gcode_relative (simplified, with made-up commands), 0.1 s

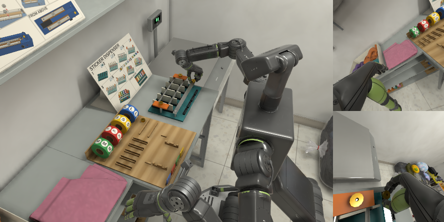R 393 -500 846, -1 0 -100, -67 -74 0, 23, tips 14 27 124, 24 66 126, 6 65 125, -10 43 56, -22 42 51. L 311 439 1020, -1 0 -100, -100 0 1, 96, tips 15 12 123, 21 -106 124, 4 -106 125, -13 -107 122, -28 -104 102. Base. Camera 147 783 1792, 23 -70 -68, -95 -31 0

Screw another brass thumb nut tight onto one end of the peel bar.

T1 G91 G1 X-0.2 Y-0.1 Z1.8 A0.2 B0.1 C11.2 S30.4
T1 M100 (ring) 0.0 -0.1 1.1
T1 M100 (little) 0.0 -0.5 1.1
